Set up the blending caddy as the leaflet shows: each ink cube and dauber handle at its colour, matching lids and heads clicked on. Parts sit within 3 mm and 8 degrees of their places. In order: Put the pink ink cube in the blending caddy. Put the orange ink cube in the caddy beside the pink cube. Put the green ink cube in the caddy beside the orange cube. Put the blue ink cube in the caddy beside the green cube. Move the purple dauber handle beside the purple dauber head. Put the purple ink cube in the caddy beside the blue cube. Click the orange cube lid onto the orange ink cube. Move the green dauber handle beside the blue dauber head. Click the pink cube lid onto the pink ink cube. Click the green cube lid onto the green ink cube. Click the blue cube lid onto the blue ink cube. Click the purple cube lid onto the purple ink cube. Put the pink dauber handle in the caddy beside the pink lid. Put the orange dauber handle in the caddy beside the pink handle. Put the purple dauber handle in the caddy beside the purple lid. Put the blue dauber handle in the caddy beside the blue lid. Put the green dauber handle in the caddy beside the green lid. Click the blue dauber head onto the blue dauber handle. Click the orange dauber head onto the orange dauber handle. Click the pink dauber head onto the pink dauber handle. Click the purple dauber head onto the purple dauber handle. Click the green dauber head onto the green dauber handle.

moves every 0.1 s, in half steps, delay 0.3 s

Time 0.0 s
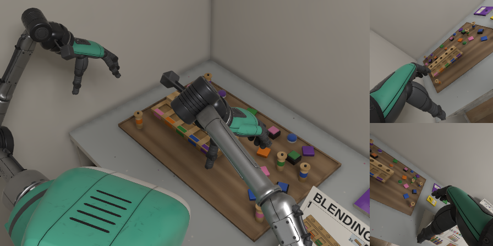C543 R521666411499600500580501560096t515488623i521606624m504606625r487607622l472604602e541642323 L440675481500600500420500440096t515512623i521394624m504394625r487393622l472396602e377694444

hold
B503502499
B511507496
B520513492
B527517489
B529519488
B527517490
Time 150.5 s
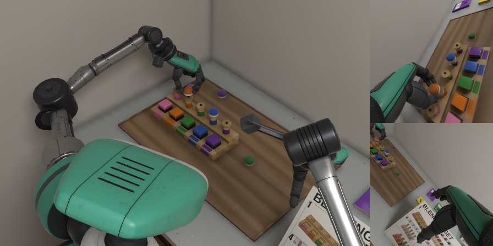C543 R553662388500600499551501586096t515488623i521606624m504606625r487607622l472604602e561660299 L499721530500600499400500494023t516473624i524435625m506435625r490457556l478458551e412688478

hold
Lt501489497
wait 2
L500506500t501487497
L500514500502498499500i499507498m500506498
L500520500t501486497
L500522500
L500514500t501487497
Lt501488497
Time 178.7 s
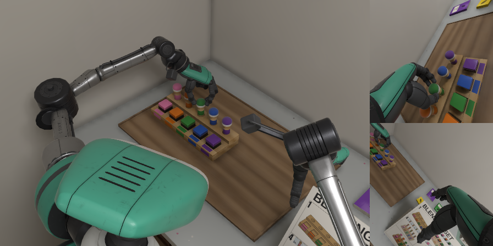C543 R553662389500600499551501586096t515488623i521606624m504606625r487607622l472604602e561660299 L508724520501600499400501493025t515474624i524435625m505434625r490458558l479459553e412688478

L500500500t501483495r500500497l501500497
Lt501485496i498508498m499508497r500500497l501499498
Lt501489497i498506498m500506498r500499497l501499498
Lt501492498i499504499m500504499r500500498l500500498
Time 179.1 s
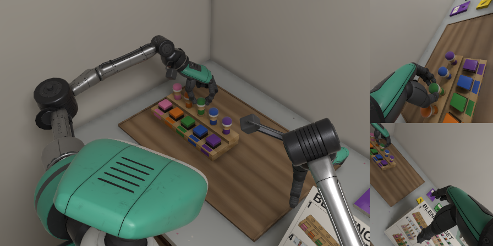C543 R553662388500600499551501586096t515488623i521606624m504606625r487607622l472604602e561660299 L508724520501600499400501493022t515471624i524434626m506433625r490459561l479460556e412688478

L500506500t500497500i500501500m500501500r500500501l500501500
L500514500t500500499i501500500m500499500l500501501
Lt500501500i500499500m500499500r500500502l500500502
Lt500501500i500498500m500498500
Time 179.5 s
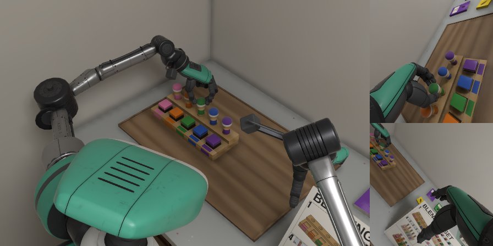C543 R553662388500600499551501586096t515488623i521606624m504606625r487607622l472604602e561660299 L508724520501600499400501493024t515472625i524434626m506433626r490459559l479460554e412688478

L498496501t500502500i500497500m500497500
L498492501t500506500i500494500m500494500r500500501
L498482501t500511500i500490500m500490500r500500502l500500502
L498470501t500512500i499490500m500490500l501501502
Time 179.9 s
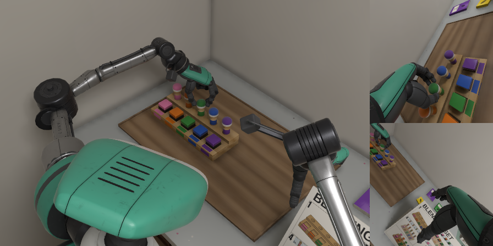C543 R553662388500600499551501586096t515488623i521606624m504606625r487607622l472604602e561660299 L508726520501600499400501493028t515474625i524431626m506430626r490459561l478460556e412689478

L491446510500504500500t500508500m500494500r500500502l501501502
L478426523500506500500r500500502l500500502
L465426538501510502500r500500502e520474501
L459438545501512504500r500500502e522472503
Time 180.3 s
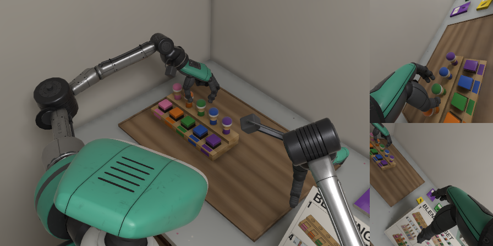C543 R553662388500600499551501586096t515488623i521606624m504606625r487607622l472604602e561660299 L507719521501600499400501494050t515485625i524421626m506420626r490459563l479461558e413687479

L469466532501510502500
L486490516
hold
hold
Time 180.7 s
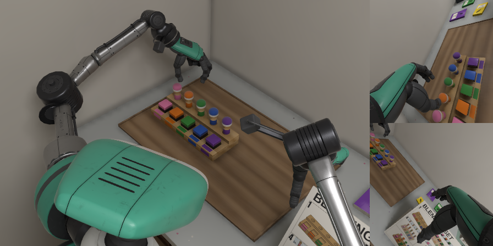C543 R553662388500600499551501586096t515488623i521606624m504606625r487607622l472604602e561660299 L500707528500600499400500501052t515487625i523420626m506419626r490460566l478461559e417683479

hold
hold
L498500501
hold
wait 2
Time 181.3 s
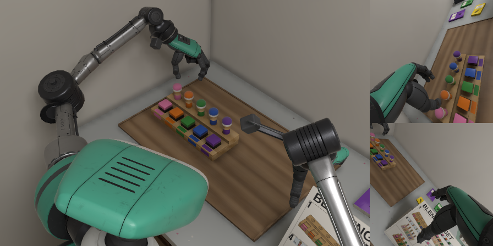C543 R553662388500600499551501586096t515488623i521606624m504606625r487607622l472604602e561660299 L500707529500600499400500502052t515487625i523420626m506419626r490459566l478461559e417683479

hold
hold
hold
hold
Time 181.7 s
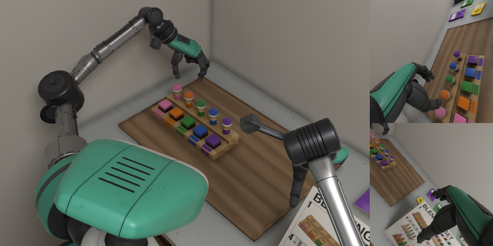C543 R553662388500600499551501586096t515488623i521606624m504606625r487607622l472604602e561660299 L500707529500600499400500502052t515487625i523420626m506419626r490459566l478461559e417683479

hold
hold
hold
hold
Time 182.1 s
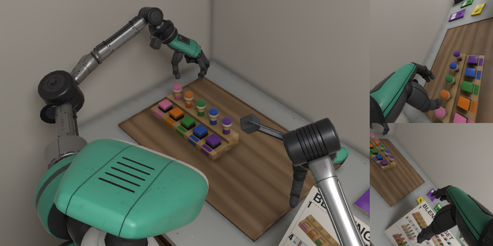C543 R553662388500600499551501586096t515488623i521606624m504606625r487607622l472604602e561660299 L500707529500600499400500502052t515487625i523420626m506419626r490459566l478461559e417683479

done
